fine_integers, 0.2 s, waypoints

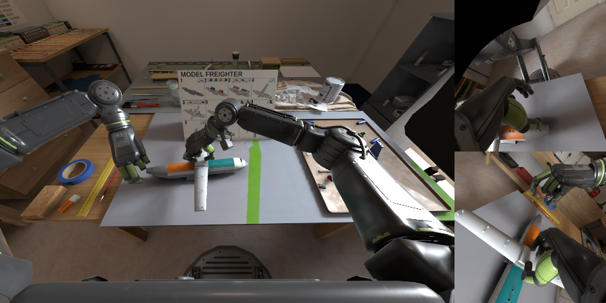R 437 98 89, 0 0 -100, -13 99 0, 14, tips 17 26 106, 18 65 107, 6 43 74, -10 40 66, -21 40 59. L 364 286 135, -1 1 -100, 90 43 0, 55, tips 15 -11 124, 23 -82 125, 6 -82 125, -10 -41 66, -22 -39 60. Base. Head 0 49. Camera 100 2 535, 65 0 -76, 0 -100 0
43719,9842,8862,-2042,31301,-15,1361,1669,2566,10627,1754,6522,10749,624,4332,7413,-969,4015,6621,-2122,3964,5938,36357,28601,13496,-16728,-26490,-29,5548,1478,-1144,12425,2346,-8163,12528,579,-8221,12497,-1010,-4068,6635,-2153,-3921,5950,0,0,0,-11,8598

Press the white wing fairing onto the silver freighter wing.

43715,9866,8851,-2044,31301,-12,795,1768,2958,10587,1766,6318,10714,622,4339,7341,-982,3995,6580,-2110,3960,5867,36362,28592,13497,-16730,-26491,-24,5579,1485,-1068,12424,2346,-8144,12527,575,-8305,12495,-1012,-4068,6648,-2089,-3930,5869,4,-7,5,-15,8598
